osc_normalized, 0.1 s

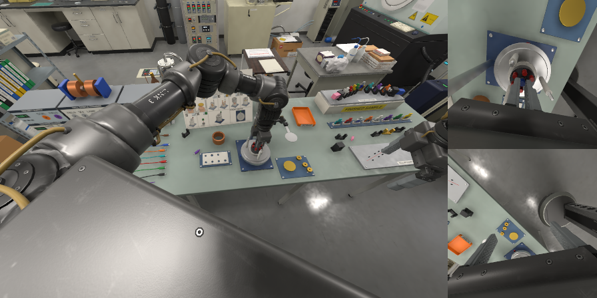R 480 -310 1181, 0 0 -100, -100 0 0, 110. L 573 58 967, 0 0 -100, -87 -49 0, 11. Base. Camera 115 29 1547, 51 23 -82, 41 -91 0

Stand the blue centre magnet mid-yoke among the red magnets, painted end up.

[0.000, 0.000, 0.000, 0.000, 0.000, 0.000, -1.00, 0.001, -0.003, -0.001, 0.000, 0.000, 0.000, 0.53, 0.000, 0.000, 0.000]
